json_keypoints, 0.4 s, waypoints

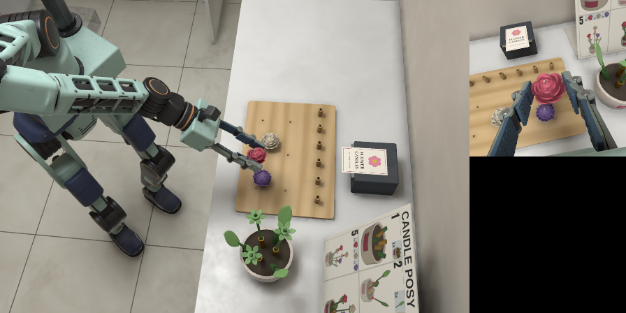R 559 143 187, 72 33 -61, 50 -86 13, 49. Camera 916 -268 1162, -35 34 -87, 78 62 -7
{"arm": {"points": [472.7, 104.0, 260.5, 542.1, 172.8, 182.8, 576.3, 114.0, 191.5]}}

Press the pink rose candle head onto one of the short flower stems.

{"arm": {"points": [477.4, -13.1, 284.7, 566.7, 34.5, 213.7, 585.5, -20.4, 225.3]}}
